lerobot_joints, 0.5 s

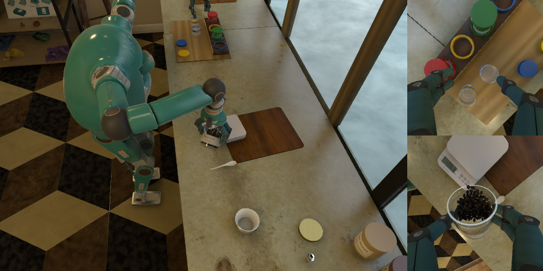R joints 135 104 -113 105 -69 89 -127, 399 -428 130, 3 5 -100, 87 -49 1, 62, tips 0 -43 145, 12 37 146, -12 36 146. L joints 83 105 -62 97 -65 83 -126, 441 455 122, 18 -18 -97, -76 -65 -2, 78, tips 0 48 145, 12 -47 147, -12 -47 146. Torso joints 463. Base. Camera 283 -1107 983, 7 62 -78, 99 -10 1
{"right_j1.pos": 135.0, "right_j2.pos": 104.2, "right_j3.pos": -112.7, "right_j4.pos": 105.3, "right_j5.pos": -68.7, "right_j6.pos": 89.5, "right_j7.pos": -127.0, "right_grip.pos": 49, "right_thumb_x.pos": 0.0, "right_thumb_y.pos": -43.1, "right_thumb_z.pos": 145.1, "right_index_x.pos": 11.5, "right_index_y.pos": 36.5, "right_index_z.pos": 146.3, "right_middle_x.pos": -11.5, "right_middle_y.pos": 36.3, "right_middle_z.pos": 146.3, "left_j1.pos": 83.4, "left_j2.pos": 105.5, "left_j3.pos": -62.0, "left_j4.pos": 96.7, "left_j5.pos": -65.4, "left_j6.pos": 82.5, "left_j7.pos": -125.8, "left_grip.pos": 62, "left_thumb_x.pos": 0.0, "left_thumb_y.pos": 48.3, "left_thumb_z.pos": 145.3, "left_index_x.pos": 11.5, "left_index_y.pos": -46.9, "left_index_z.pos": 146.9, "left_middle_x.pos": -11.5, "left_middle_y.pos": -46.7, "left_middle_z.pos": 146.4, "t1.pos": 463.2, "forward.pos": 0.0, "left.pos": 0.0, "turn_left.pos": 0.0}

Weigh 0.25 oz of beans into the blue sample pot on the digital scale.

{"right_j1.pos": 135.0, "right_j2.pos": 104.2, "right_j3.pos": -112.6, "right_j4.pos": 105.3, "right_j5.pos": -68.7, "right_j6.pos": 89.6, "right_j7.pos": -126.9, "right_grip.pos": 38, "right_thumb_x.pos": 0.0, "right_thumb_y.pos": -3.7, "right_thumb_z.pos": 133.3, "right_index_x.pos": 11.5, "right_index_y.pos": 4.4, "right_index_z.pos": 137.3, "right_middle_x.pos": -11.5, "right_middle_y.pos": 4.1, "right_middle_z.pos": 137.3, "left_j1.pos": 76.4, "left_j2.pos": 115.7, "left_j3.pos": -67.0, "left_j4.pos": 108.1, "left_j5.pos": -54.5, "left_j6.pos": 63.9, "left_j7.pos": -135.3, "left_grip.pos": 62, "left_thumb_x.pos": 0.0, "left_thumb_y.pos": 49.2, "left_thumb_z.pos": 145.6, "left_index_x.pos": 11.5, "left_index_y.pos": -47.7, "left_index_z.pos": 146.6, "left_middle_x.pos": -11.5, "left_middle_y.pos": -47.5, "left_middle_z.pos": 146.3, "t1.pos": 463.2, "forward.pos": 0.1, "left.pos": 0.1, "turn_left.pos": 0.0}
